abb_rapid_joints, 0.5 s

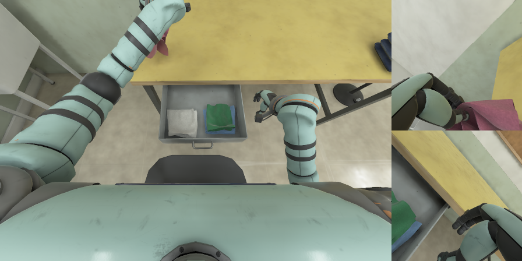R joints 3 23 -4 141 48 -112 57, 387 -249 853, 7 0 -100, 100 -1 7, 42, tips 13 12 104, 17 67 105, 3 67 105. L joints 67 19 -33 77 28 -126 114, 673 170 994, 33 30 -89, -66 -60 -45, 0, tips 13 -30 105, 18 -42 105, 4 -40 105. Torso joints 227. Base. Head 0 63. Camera 127 -1 1322, 32 0 -95, 0 -100 0
T_ROB_R: MoveAbsJ [3.0,22.7,-4.0,141.1,47.9,-112.0,57.1], vmax, fine, tool0;
T_ROB_R: g_MoveTo 42.3;
T_ROB_R: Set_thumb [12.8,12.1,104.4];
T_ROB_R: Set_index [17.4,67.0,105.2];
T_ROB_R: Set_middle [3.2,67.1,105.3];
T_ROB_L: MoveAbsJ [67.3,18.9,-33.1,76.5,28.2,-125.7,113.8], vmax, fine, tool0;
T_ROB_L: g_MoveTo 0.0;
T_ROB_L: Set_thumb [12.6,-29.9,104.8];
T_ROB_L: Set_index [18.5,-41.7,105.4];
T_ROB_L: Set_middle [4.0,-40.0,104.8];
Set_torso [226.6];
Set_base [0.0,0.0,0.0];
Set_head [-0.1,63.0];

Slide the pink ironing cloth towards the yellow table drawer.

T_ROB_R: Set_thumb [12.7,12.2,104.4];
T_ROB_R: Set_index [17.5,67.4,104.8];
T_ROB_R: Set_middle [3.2,66.8,105.0];
T_ROB_L: MoveAbsJ [75.9,16.2,-34.7,53.4,23.5,-116.9,117.3], vmax, fine, tool0;
T_ROB_L: Set_thumb [17.5,-65.4,85.6];
T_ROB_L: Set_index [14.2,-17.6,91.0];
T_ROB_L: Set_middle [4.3,-30.0,98.8];
Set_base [-0.1,0.0,0.0];
Set_head [-0.1,62.9];
